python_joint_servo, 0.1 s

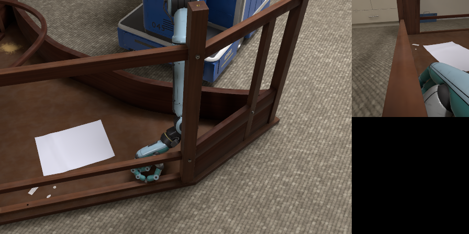R joints -34 112 12 28 90 -43 12, 972 313 44, 54 24 -81, 40 -92 0, 0, tips 21 43 129, 22 65 130, 8 54 75, -12 51 66, -26 50 60. Camera 1666 824 1287, -60 -34 -72, -51 86 2
arm.servo_j([-0.598, 1.951, 0.212, 0.482, 1.567, -0.748, 0.212])
arm.gripper.move(0.000)
arm.move_thumb(0.021, 0.043, 0.129)
arm.move_index(0.022, 0.065, 0.130)
arm.move_middle(0.008, 0.054, 0.075)
arm.move_ring(-0.012, 0.051, 0.066)
arm.move_little(-0.026, 0.050, 0.060)

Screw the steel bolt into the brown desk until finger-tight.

arm.servo_j([-0.599, 1.961, 0.201, 0.476, 1.581, -0.751, 0.206])
arm.move_thumb(0.025, 0.057, 0.121)
arm.move_index(0.025, 0.054, 0.123)
arm.move_middle(0.008, 0.053, 0.075)
arm.move_ring(-0.012, 0.052, 0.066)
arm.move_little(-0.025, 0.049, 0.061)
